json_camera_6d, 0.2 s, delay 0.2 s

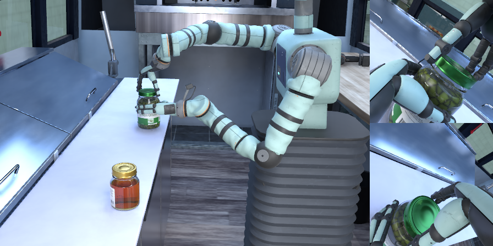R -133 -114 1513, -2 95 32, -75 -23 62, 81, tips 12 -10 103, 18 87 105, 4 87 105. L -133 -63 1529, -70 -11 71, 71 -22 67, 80, tips 13 6 104, 17 -89 104, 3 -85 106. Camera 1434, 2 -95 -33
{"right": {"position": [-0.133, -0.114, 1.513], "rotation": [-0.662, 0.229, -0.714, -0.749, -0.228, 0.622], "gripper": 0.081, "thumb": [0.012, -0.010, 0.103], "index": [0.018, 0.087, 0.105], "middle": [0.004, 0.087, 0.105]}, "left": {"position": [-0.133, -0.063, 1.529], "rotation": [-0.081, -0.970, -0.228, 0.714, -0.216, 0.666], "gripper": 0.080, "thumb": [0.013, 0.006, 0.104], "index": [0.017, -0.089, 0.104], "middle": [0.003, -0.085, 0.106]}}

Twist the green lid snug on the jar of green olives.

{"right": {"position": [-0.133, -0.114, 1.512], "rotation": [-0.611, 0.245, -0.752, -0.791, -0.212, 0.574], "gripper": 0.081, "thumb": [0.013, -0.010, 0.104], "index": [0.018, 0.087, 0.105], "middle": [0.003, 0.088, 0.105]}, "left": {"position": [-0.134, -0.063, 1.529], "rotation": [-0.083, -0.970, -0.228, 0.714, -0.217, 0.665], "gripper": 0.065, "thumb": [0.015, -0.030, 0.105], "index": [0.017, -0.070, 0.108], "middle": [0.003, -0.068, 0.106]}}
